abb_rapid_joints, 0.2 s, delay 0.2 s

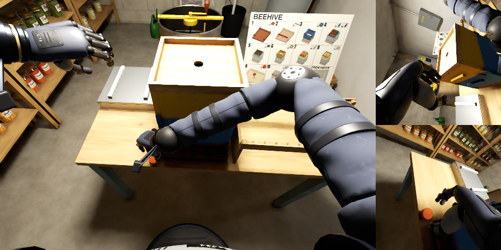R joints 82 5 -117 100 35 -47 76, 429 124 111, 1 -1 -100, 67 74 0, 55, tips 15 12 125, 23 82 126, 6 82 125, -10 40 66, -22 39 60. L joints 43 57 -15 126 83 -69 -30, 499 202 443, 57 -10 -82, -25 92 -29, 40, tips 15 -19 124, 21 -75 125, 4 -74 126, -12 -75 122, -27 -77 109. Torso joints 702. Base. Camera 124 -3 704, 59 -2 -81, -4 -100 0
T_ROB_R: MoveAbsJ [81.9,5.4,-117.5,100.0,35.2,-47.5,75.9], vmax, fine, tool0;
T_ROB_R: g_MoveTo 55.4;
T_ROB_R: Set_thumb [15.2,11.9,124.8];
T_ROB_R: Set_index [23.5,82.3,125.8];
T_ROB_R: Set_middle [6.4,82.3,125.4];
T_ROB_R: Set_ring [-9.7,40.2,66.3];
T_ROB_R: Set_little [-21.6,38.9,59.8];
T_ROB_L: MoveAbsJ [43.4,57.0,-15.1,125.6,82.8,-68.8,-30.2], vmax, fine, tool0;
T_ROB_L: g_MoveTo 40.5;
T_ROB_L: Set_thumb [15.2,-19.2,123.8];
T_ROB_L: Set_index [20.8,-74.8,125.0];
T_ROB_L: Set_middle [3.9,-74.5,125.6];
T_ROB_L: Set_ring [-12.3,-75.3,122.0];
T_ROB_L: Set_little [-27.3,-76.9,109.3];
Set_torso [701.8];
Set_base [0.0,0.0,0.0];

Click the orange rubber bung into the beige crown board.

T_ROB_R: MoveAbsJ [72.7,4.1,-116.6,89.6,30.9,-44.8,73.5], vmax, fine, tool0;
T_ROB_R: g_MoveTo 55.6;
T_ROB_R: Set_thumb [15.3,11.7,124.8];
T_ROB_R: Set_index [23.4,82.4,125.8];
T_ROB_R: Set_ring [-9.7,40.3,66.4];
T_ROB_R: Set_little [-21.3,38.9,60.3];
T_ROB_L: MoveAbsJ [43.4,57.1,-14.9,125.7,82.9,-68.7,-30.2], vmax, fine, tool0;
T_ROB_L: g_MoveTo 40.8;
T_ROB_L: Set_thumb [15.2,-19.1,123.8];
T_ROB_L: Set_index [20.3,-75.1,124.9];
T_ROB_L: Set_middle [3.9,-75.1,124.9];
T_ROB_L: Set_ring [-12.3,-75.6,122.0];
T_ROB_L: Set_little [-27.6,-76.8,109.3];
